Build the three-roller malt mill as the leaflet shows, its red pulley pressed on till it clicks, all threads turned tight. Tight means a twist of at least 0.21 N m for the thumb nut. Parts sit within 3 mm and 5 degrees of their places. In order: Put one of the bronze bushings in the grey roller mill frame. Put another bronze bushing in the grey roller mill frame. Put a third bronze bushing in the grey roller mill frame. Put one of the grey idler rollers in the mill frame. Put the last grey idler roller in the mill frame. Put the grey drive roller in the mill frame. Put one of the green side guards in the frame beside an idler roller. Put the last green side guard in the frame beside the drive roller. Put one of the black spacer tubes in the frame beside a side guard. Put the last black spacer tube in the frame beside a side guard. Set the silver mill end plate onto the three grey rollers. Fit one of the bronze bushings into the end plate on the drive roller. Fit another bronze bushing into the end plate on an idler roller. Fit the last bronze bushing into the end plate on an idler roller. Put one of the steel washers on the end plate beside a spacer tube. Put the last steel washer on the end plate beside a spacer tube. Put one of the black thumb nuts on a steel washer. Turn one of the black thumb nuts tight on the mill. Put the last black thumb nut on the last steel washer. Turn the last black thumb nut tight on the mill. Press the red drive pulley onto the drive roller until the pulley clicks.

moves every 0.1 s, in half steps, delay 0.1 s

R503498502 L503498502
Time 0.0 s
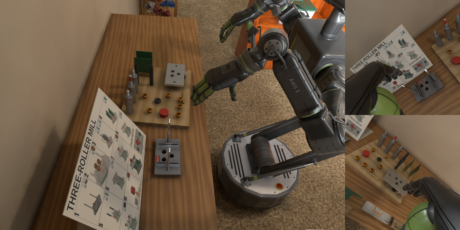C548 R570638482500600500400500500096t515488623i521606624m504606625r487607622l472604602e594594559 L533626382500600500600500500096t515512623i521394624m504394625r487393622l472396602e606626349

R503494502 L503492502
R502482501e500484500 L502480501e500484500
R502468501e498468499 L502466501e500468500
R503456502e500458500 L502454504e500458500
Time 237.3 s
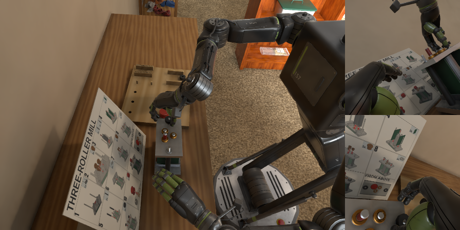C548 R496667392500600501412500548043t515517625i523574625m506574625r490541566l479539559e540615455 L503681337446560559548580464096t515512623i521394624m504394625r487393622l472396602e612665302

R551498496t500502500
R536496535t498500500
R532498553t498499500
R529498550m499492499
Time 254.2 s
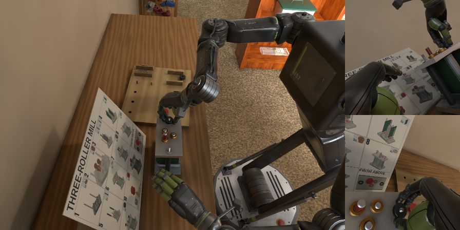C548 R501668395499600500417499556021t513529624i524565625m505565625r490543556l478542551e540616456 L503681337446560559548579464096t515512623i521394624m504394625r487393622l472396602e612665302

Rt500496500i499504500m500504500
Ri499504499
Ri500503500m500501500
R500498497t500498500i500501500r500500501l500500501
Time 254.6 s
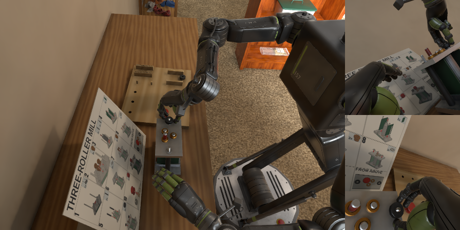C548 R502668396500600501418499557029t513525624i524569625m505569625r490543556l478542551e540616456 L503681338446560559548579463096t515512623i521394624m504394625r487393622l472396602e612665302

R498498496t501499500m501500500r500499504l500499504
R498498496498476499500i500499500r500497505l500499503
R498498499498432499500t502500500r500498506l501498505
R499496504499404502500r500499503l500500503e498488587
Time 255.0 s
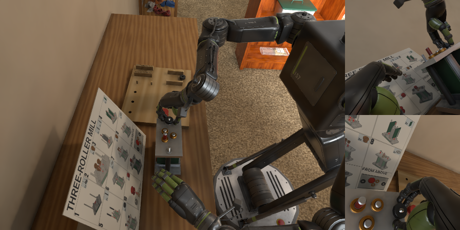C548 R501668394500600501410500544030t514524624i524570625m506568625r490541560l478541554e540616457 L503681337446560559548580464096t515512623i521394624m504394625r487393622l472396602e612665302

R502496507499394502500m500501500r500500502l500500503
R504496505500416500500r500500502l500500502
R502494501499460502500
Rr500500502
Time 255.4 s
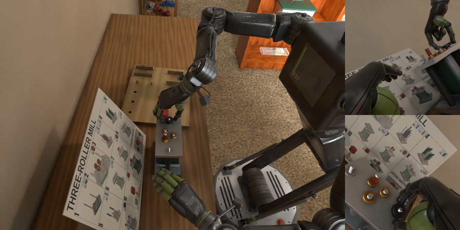C548 R501668395500600501402500481031t515524624i524569625m506569625r490540563l478540558e541614475 L503681338446560559548579463096t515512623i521394624m504394625r487393622l472396602e612666302

Rr500500502l501500501
Rt500511500i500490500m500490500l501499502
Rt501508499i499496499m500497499l501499501
Rt502520494i498491497m499492497r500501498l500500498
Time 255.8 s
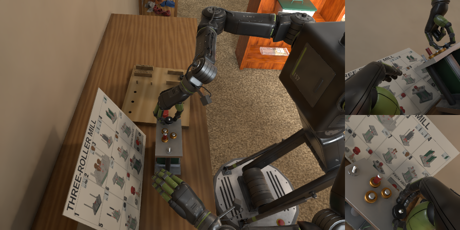C548 R501668395499600500402500480024t515526624i524565626m506565625r490540566l479539559e541615476 L503681337446560559548580464096t515512623i521394624m504394625r487393622l472396602e612666302

Rt504531487i497487494m499488493r500500497
R500498503500500500500t504533485i498484494m499486493l501500497
Rt503534486i498482494m500485494r500500497l501500498
R499496504500508500500t503533486r500500497l501501498
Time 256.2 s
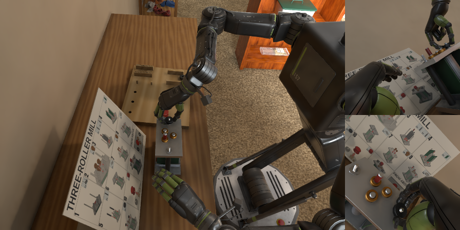C548 R502668395500600500402500479021t516529623i524565625m505565623r491540563l479539557e541615476 L503681337446560559548579463096t515512623i521394624m504394625r487393622l472396602e612666302

R499496504500522500500l500500498
R499496504500532500500r500500497l500500498
R501496506500536500500
R499498507500538500500r499501497l500501498e497498468
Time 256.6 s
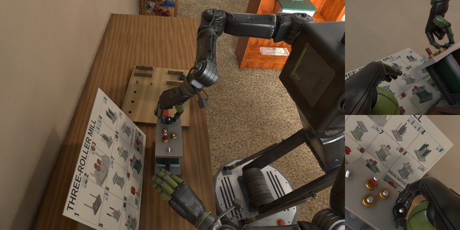C548 R501668395500600500400500496020t512529624i524564625m507565624r491540560l479540554e540615473 L503681337446560559548580464096t515512623i521394624m504394625r487393622l472396602e612666302

R501498508500538500500
R503498510502538501500t510533486m499484493l500501498
R503498510502538501500
R503498512500538500500t513533486m498483493r500501499l500501499
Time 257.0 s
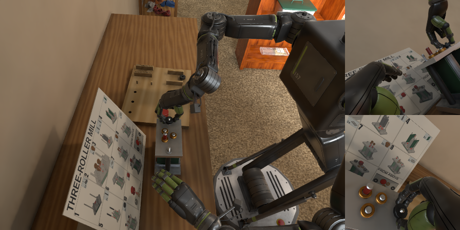C548 R501668394500600500403500523020t508530623i525563624m507566624r490541557l479541552e540615466 L502682337446560559549579464096t515512623i521394624m504394625r487393622l472396602e612665302

R503498512500538500500
R504498511501538498500t514533485m498483492r500501499e501500463
R506498512501540498500e501496463
R506498512503532500500e502498471
